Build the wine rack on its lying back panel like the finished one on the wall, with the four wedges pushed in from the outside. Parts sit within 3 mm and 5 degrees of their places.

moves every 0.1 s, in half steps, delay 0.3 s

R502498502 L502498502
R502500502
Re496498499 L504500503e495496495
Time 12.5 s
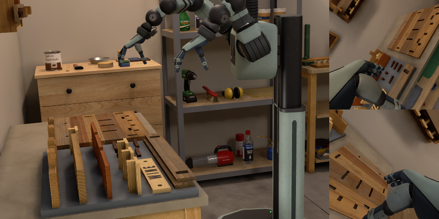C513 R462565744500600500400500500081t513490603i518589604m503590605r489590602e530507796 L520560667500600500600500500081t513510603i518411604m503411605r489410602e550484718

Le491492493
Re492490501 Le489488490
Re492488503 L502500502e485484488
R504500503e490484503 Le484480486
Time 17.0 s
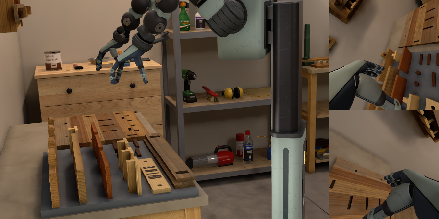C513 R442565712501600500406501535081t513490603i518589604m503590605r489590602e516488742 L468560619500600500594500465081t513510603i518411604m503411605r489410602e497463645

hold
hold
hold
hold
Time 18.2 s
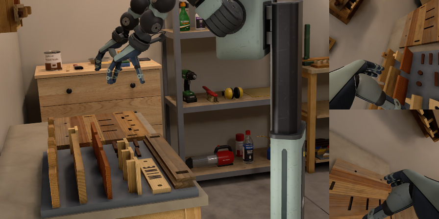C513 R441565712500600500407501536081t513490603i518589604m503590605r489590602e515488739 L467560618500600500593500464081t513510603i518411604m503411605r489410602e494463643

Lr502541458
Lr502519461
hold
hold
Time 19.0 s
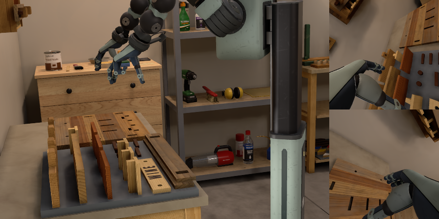C513 R442565712501600500407501536081t513490603i518589604m503590605r489590602e515488739 L467560618500600500593500462081t513511603i520411604m505411605r492466557e494463643

R557500584500496500500t500511500i500490500m500489500r500489500 L507542450500564502500t500489501i500510500m500511500e495544400
R557500586500496500500t500511500i500490500m500489500r500489500 L505544450500564502500t500489500i500504500m500511500e491554416
R555498586500496500500t500504500i500499500m500499500r500495500 L506542452500564502500t500490500i500504500m500505500e487560432
R555500586500496500500t500516500i500491500m500495500r500496500 L508542453500564500500t500497500i500504500m500505500e497558433
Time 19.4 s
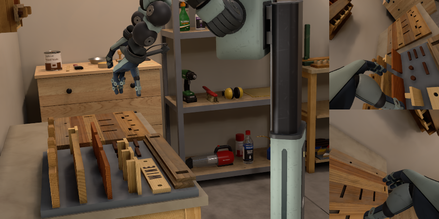C513 R452565728500600500406500533070t513498605i518580606m503581605r490581602e519482756 L468569609500600500570500429068t513502605i520423605m505420605r492466556e493467623

R557500586500494500500t500503500i500498500m500498500 L507538450500564500500i500499500m500501500e500558439
R557500586i500497500m500495500r500498500 L507536448500566502500t500493500i500503500m500505500r500500499e497564451
R557498586500496500500m500498500 L509534451498566502500t500500499i500501500m500501500e495562459
R555498584500496500500 L506530452498564502500t500499500i500501500m500501500e503554460
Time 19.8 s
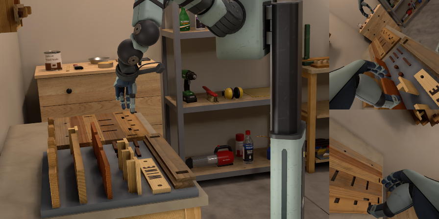C513 R465565750500600500404500530047t513512605i518570606m503573605r490572602e533479780 L469580596500600500522500402052t513493605i520429606m505428605r492466556e492483603

R557500584500496500500 L505526450500564500500t500501500i500501500
R557500584500496500500 L507524450500564500500
R555500584500496500500 L509524451498564502500
R555500586500496500500 L507522450498564502500
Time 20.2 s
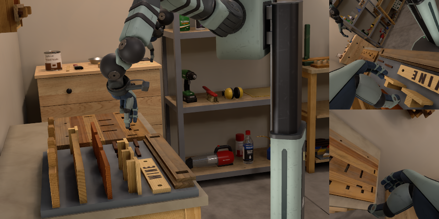C513 R475565766500600500404500527050t513508605i518571606m503571605r490572602e545479792 L470586586500600500478500402049t513492604i520430606m505430605r492466555e492492596

R555502586500496500500 L507518450500564502500
R555500584500496500500 L507516450500564502500
R553500584500496500500e593556531 L507518450498564500500
R552500582500496500500 L506518452498562500500
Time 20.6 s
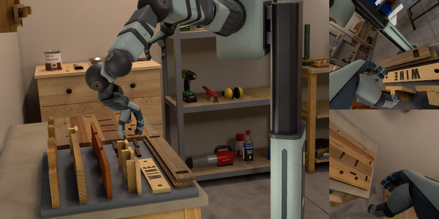C513 R488565788500600500403500524050t513508605i518571606m503571605r490572602e571487808 L471592573500600500430500429048t513491605i520430606m505430605r492466555e492508591

R548500575500496498500 L505514462500554502500
R540500562500496500500 L504512470500542502500
R525500536 L504506482498524500500
R511498512
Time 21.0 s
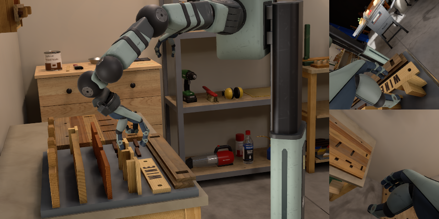C513 R499565805500600499402500521050t513508605i518571606m503571605r490572602e589499813 L472596563500600500405500468048t513491605i520430606m505430605r492466555e489517593

L500500500500500502500
L502500500
hold
hold
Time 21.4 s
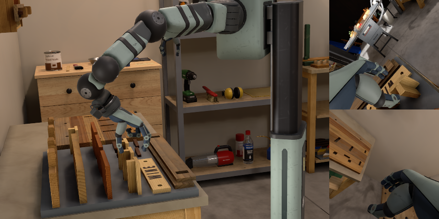C513 R502565810499600499402499520050t513508605i518571606m503571605r490572602e594504814 L473597561500600500402500478048t513491605i520430606m505430605r492466555e488519594

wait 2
R504500501 L504498501
L504496501
R504498501
hold
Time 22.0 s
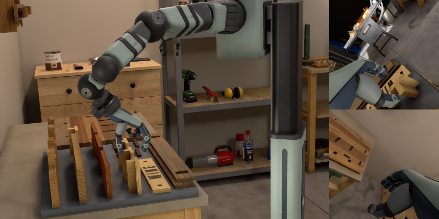C513 R502565810499600499402500520050t513508605i518571606m503571605r490572602e594504814 L473597561500600500402500478048t513491605i520430606m505430605r492466555e488519594

hold
hold
L502514500
R504500501 L500530498498500498500t500499500i500501500m500502500
L499534496t500497500
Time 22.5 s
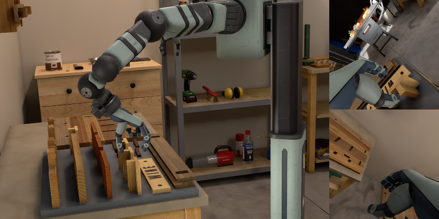C513 R502565810499600499402500520050t513508605i518571606m503571605r490572602e594504814 L473597561500600500402500478048t513491605i520430606m505430605r492466555e488519594

L499534496t500489499i500505500m500505499r500500499
L500532498t500498500i500502500m500502500r500500501
L502528500t500497500i500505500m500505500
L502516502t500497500i500505500m500504500r500500501
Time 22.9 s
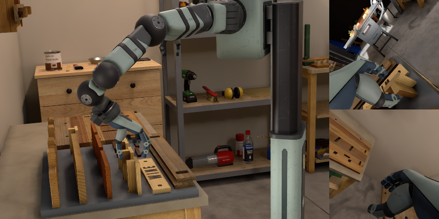C513 R503565810499600499402500520050t513508605i518571606m503571605r490572602e594504814 L472602561501600499403501478047t513490605i520431606m505431605r492466555e489522594

Li500505500m500505500
Lt500496500i500506500m500505500
Lt500496500m500504500
Lt500489498i500506499m500505499r500500499
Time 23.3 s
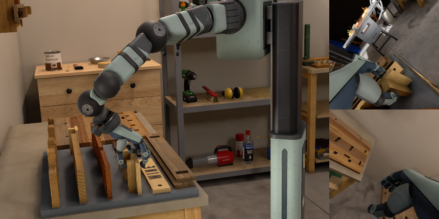C513 R503565810499600499402500520050t513508605i518571606m503571605r490572602e594504814 L472608561501600499402501478035t513484604i520437606m505437605r492466556e489526594

Lt502477493i499511497m500509497r500500497
Lt503473491i499513496m500511496
L504496501t502478493i499511497m500510496
L504486501t502480494i499512497m499511496r500500498
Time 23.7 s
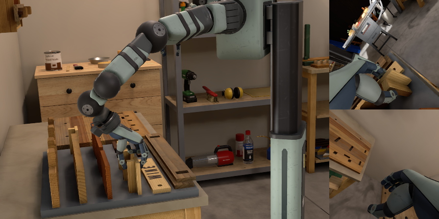C513 R503565810499600499402500520050t513508605i518571606m503571605r490572602e594504814 L472608561501600499402501478028t513481604i520441606m505440605r492466555e489526594

L502472500t502483495i499510497m499509497r500500498
L502462500t502485496i499509498m499507498r500500498
L504454503t501488497i499508498m500506498r500500498
L504438503t501489498i499507499m500505499r500500498
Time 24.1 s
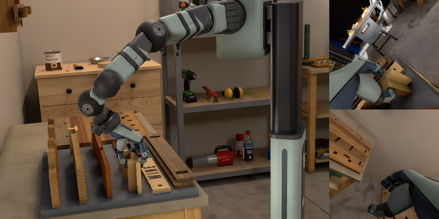C513 R502565810499600499402500520050t513508605i518571606m503571605r490572602e594504814 L472607561501600499402501478027t513480604i520441605m506440605r492466553e489526594

L502420502t501490498i499506499r500500498e491438507
L502408502r500499498e490420517
L504406503r500499498e501426510
L504418503t501490498m500504499e510440503
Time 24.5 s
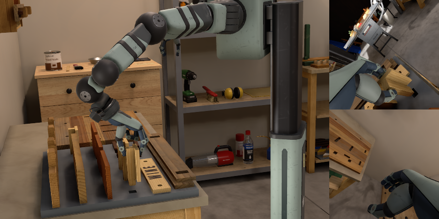C513 R502565810500600500402500520050t513508605i518571606m503571605r490572602e594504814 L472594560501600499402500478028t513481604i520441605m505440605r492466550e488515594

L504436501i499505499r500499499
L504466501t501491498
L502490500
hold
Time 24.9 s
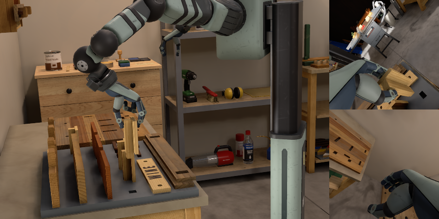C513 R503565810499600499402500520050t513508605i518571606m503571605r490572602e594504814 L472576561500600499403500478028t513481604i520441605m505440605r492465548e489501596

Lt501489498i500506499
L504498501t501488498m500505499
Lm500505498
Li499507498 B502497495
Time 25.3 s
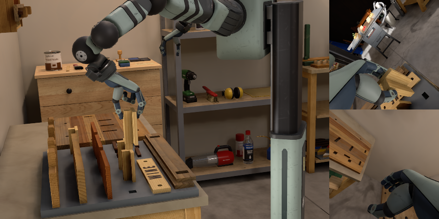C513 R502565810499600499402500520050t513508605i518571606m503571605r490572602e594504814 L472573561501600499403501478028t513481604i520441606m505440605r492464547e490500595

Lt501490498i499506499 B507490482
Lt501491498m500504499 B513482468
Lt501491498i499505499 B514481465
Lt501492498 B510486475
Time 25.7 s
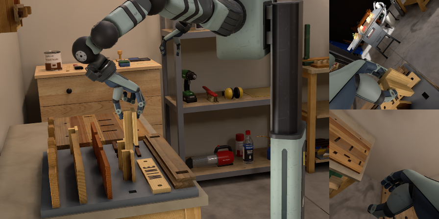C513 R504565811499600500402499521050t513508605i518571606m503571605r490572602e597504815 L471573562501600499402501479028t513481605i520441605m506440605r492464547e487500600

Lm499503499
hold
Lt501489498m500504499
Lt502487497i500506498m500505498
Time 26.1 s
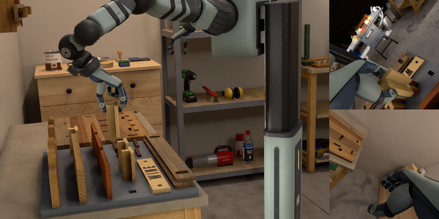C513 R513567829500600498404500529050t513508605i518571606m503571605r490572602e605504821 L457572584501600498401501487028t513481604i520441606m506440605r492464547e479500614

R499504506500500498500 Lt502486497i499507498
Lt501487497
Lt501485497m500506499
R504498501 Lt501484496i499508498m500506498
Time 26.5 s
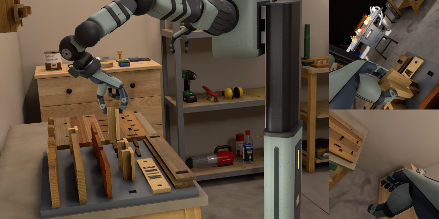C513 R513564824499600500404499529050t513508605i518571606m503571605r490572602e604503820 L459574579501600500401501487028t514481604i520441605m505441605r492464547e480500613

Lm500507498
hold
L502502514t501485496m500506498
L503506551t500486497i500508499e470484557
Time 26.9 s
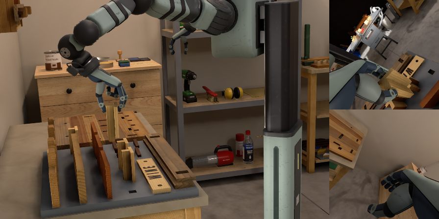C513 R513566826500600500404500529050t513508605i518571606m503571605r490572602e604503821 L459573581501600499401501487027t514481604i519441605m505441605r492464547e479500613

L507508580500498500500e454476599
L509510598e458472617
L510512602500498500500t501487497i499507498m499505498e471476611
L512514603t501489498i499505499m499504499e482480601
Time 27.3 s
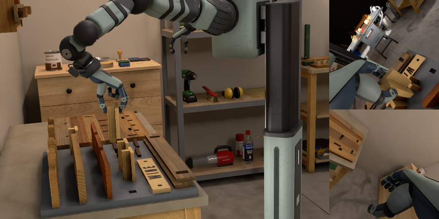C513 R513565825500600500404500529050t513508605i518571606m503571605r490572602e604503821 L459574585501600499401501487027t514481604i519441605m506441605r492464547e476499619

L512514603t501491498
L512514603500498500500m500503499
L510516604
R502500500 L508516606502498498500
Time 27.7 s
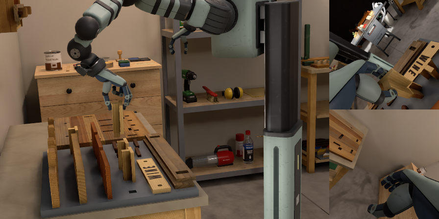C513 R513566826500600500404500529050t513508605i518571606m503571605r490572602e604503821 L459577607500600499401500485028t513481605i520441606m505441605r492464547e469494644

L508514606502496498500t501490498m500504499
L508514604t501489498m500505499
L508514602i500506499
L508514602502498500500
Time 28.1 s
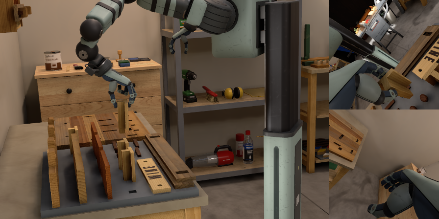C513 R513565826500600500404500529050t513508605i518571606m503571605r490572602e604503821 L461581630500600499401500484028t513481604i520441606m505440605r492464547e469492662

L508514604
L506514604502498500500t500490498m500504499
L506514602t500491498i499505499
L508514602500498500500t500492498m500503499
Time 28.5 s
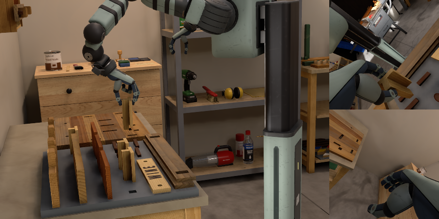C513 R513566826500600500404500529050t513508605i518571606m503571605r490572602e604503821 L462584654500600500402500483028t513481605i520441606m505440605r492464547e472490675

L508514602500496500500i499504499
L508514602
L508516602502498500500t501491499i500505499m499504499
L506518602t501489498i499506499m499505499
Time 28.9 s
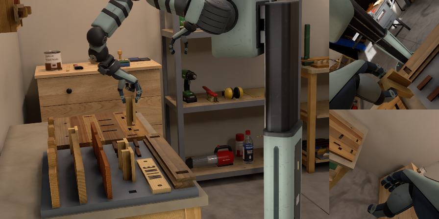C513 R513566826500600500404500529050t513508605i518571606m503571605r490572602e604503821 L463588677500600499402500481028t513481604i520441606m506440605r492464547e475491683

L505518598502498500500t501487497i499507498
L506522592t501488497
L507530572502498500500t501490498i500506499
L505540541
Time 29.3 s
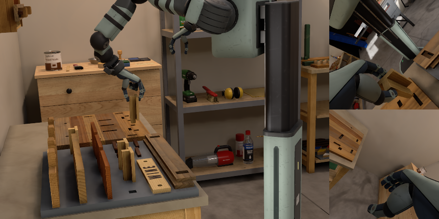C513 R513566826500600500404500529050t513508605i518571606m503571605r490572602e604503821 L464592704500600500402500480028t513481605i520441606m505440605r492464547e477496690

L502538516
L502520502
Lt501491498m500504498
Li499505499m500504499
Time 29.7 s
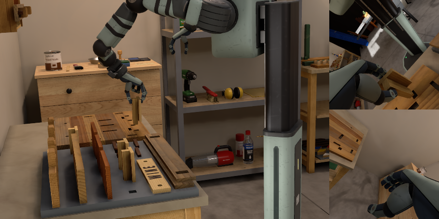C513 R513566827500600500404500529050t513508605i518571606m503571605r490572602e604503821 L465599717500600500402500478028t513481604i520441606m505440605r492464547e476503692

Lt501492499m500503499
hold
Lt501491498m500504499
L499500494m500503499
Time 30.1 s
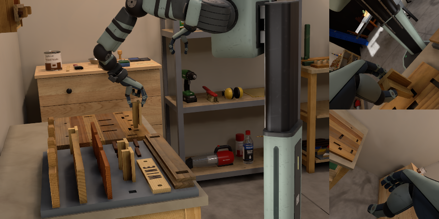C513 R513566826500600500404500529050t513508605i518571606m503571605r490572602e604503821 L465602718500600500402500478028t513481604i520441606m505441605r492464547e476505693

Lt500492498i500504499
hold
L501498496t500491498i500505499m500504499
Lt501489498i499506499m500505499
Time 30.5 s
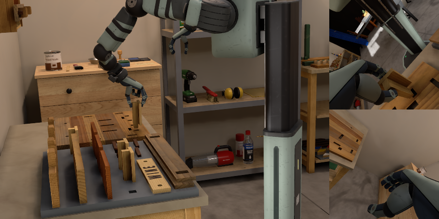C513 R513566826500600500404500529050t513508605i518571606m503571605r490572602e604503821 L465602717500600500402500478028t513481604i520441606m505440605r492464547e476505692

Lt501488497i499507498m500505498
L502502498496498497500
L502504500493496495500t501489498
L500506500493496495500t501487498
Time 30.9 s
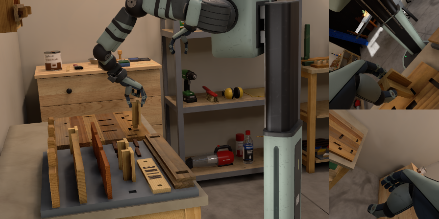C513 R513566826500600500404500529050t513508605i518571606m503571605r490572602e604503821 L464602717500600500402500478028t513481604i520441606m505440605r492464547e475505692

L500510498t501485496i499507498m500506498
L501514496
L502516498500500500500t501486497i499507499
L502520498t501486497
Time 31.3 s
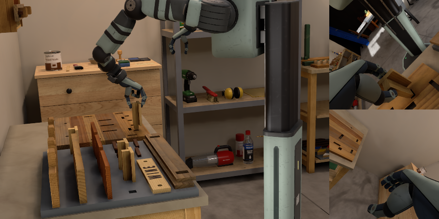C513 R513566826500600500404500529050t513508605i518571606m503571605r490572602e604503821 L464603718503600496403502476028t513481604i520441605m505441605r492464547e474508691

L503524496t501485496i499508498
L501516496
Lt501487497
Lt502486497
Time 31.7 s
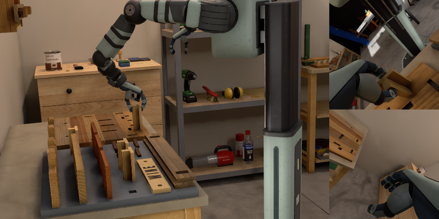C513 R513566826500600500404500529050t513508605i518571606m503571605r490572602e604503821 L465607718503600495403502476027t513481604i519441606m505441605r492464547e474513691

Lt502484496i500509498m500508498
Lt502486497i500508499m500507499
L501502496t500494499i500503500m500503500
L503498496t499500500i499500500m499500500
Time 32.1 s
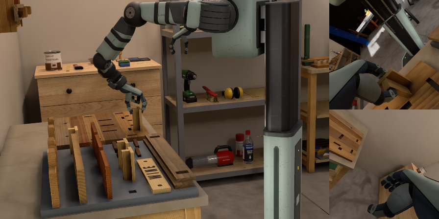C513 R513566826500600500404500529050t513508605i518571606m503571605r490572602e604503821 L465608718503600496403502476027t513480604i520441605m506441605r492464547e473514691

Lt500501500i499499500m500499500
hold
Lt500501500i500499500m500499500
L501496496t500502500i500498500m500498500
L501478494t500507500i500494500m500494500r500501502
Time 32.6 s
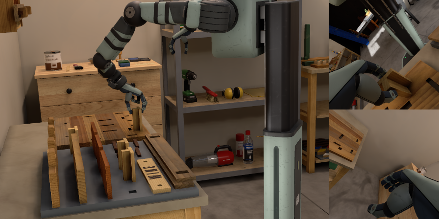C513 R513566826500600500404500529050t513508605i518571606m503571605r490572602e604503821 L465608718503600495403502476031t513482604i519439606m505439605r492464547e474513691

L501454490t500508500i500492500m500492500r500501504
L503450462r500501504
L504460424r500501505
L503476400i501499500r500501504
L501488391502502500500r500501503
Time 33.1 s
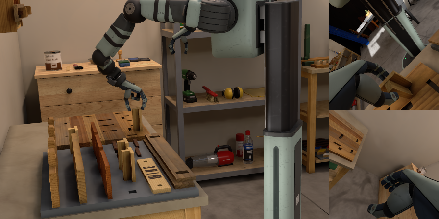C513 R513566826500600500404500529050t513508605i518571606m503571605r490572602e604503821 L464602716503600496403502476044t513489604i519433606m505432605r492465550e474505691

L501498389r500500502
L501500391
L503500391500500502500
L503500391
